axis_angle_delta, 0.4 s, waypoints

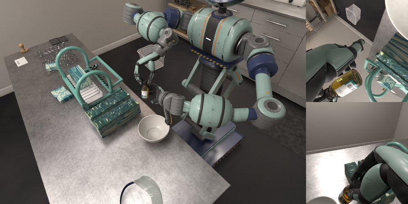R 553 17 247, 40 36 -84, 78 -61 11, 15, tips 16 29 124, 21 59 126, 4 59 126, -12 53 122. L 580 13 183, 59 -80 -7, 76 52 40, 0, tips 64 -96 80, 23 -80 105, 5 -84 111, -13 -78 106. Camera 868 562 775, -37 -58 -73, -79 60 -7

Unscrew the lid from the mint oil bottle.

right position: -2.8 1.4 -0.4; rotation: -0.30 -0.88 0.37 0.6; gripper: 0.0; thumb: 0.2 2.0 -0.6; index: -0.1 -1.2 -0.5; middle: 0.1 -0.9 -0.4; ring: 0.0 0.1 0.0
left position: 0.0 0.1 0.0; rotation: -0.10 -0.24 0.97 0.4; thumb: 0.0 -0.1 -0.1; index: 0.0 0.0 0.0; middle: 0.0 -0.1 0.1; ring: 0.0 0.0 0.1
